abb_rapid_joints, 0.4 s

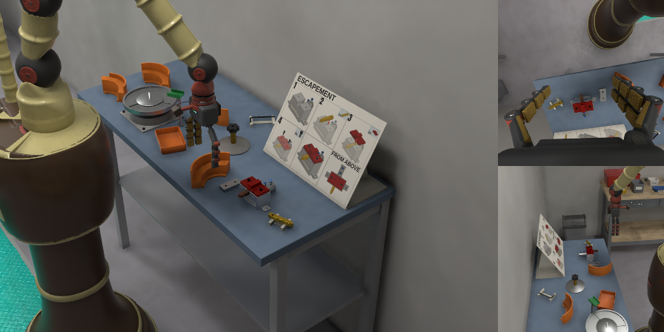R joints 45 14 26 105 -4 37 -39, 376 -360 233, -5 -2 -100, 4 100 -2, 125. Torso joints 389. Base. Camera -356 -1879 1380, 41 71 -58, 86 -51 -1
MoveAbsJ [44.9,13.5,26.2,104.8,-4.2,36.7,-39.3], vmax, fine, tool0;
g_MoveTo 125.2;
Set_torso [389.5];
Set_base [0.0,0.0,0.0];

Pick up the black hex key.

MoveAbsJ [29.8,16.7,26.9,101.7,-8.4,37.7,-17.4], vmax, fine, tool0;
g_MoveTo 68.7;
Set_base [0.1,0.2,0.0];
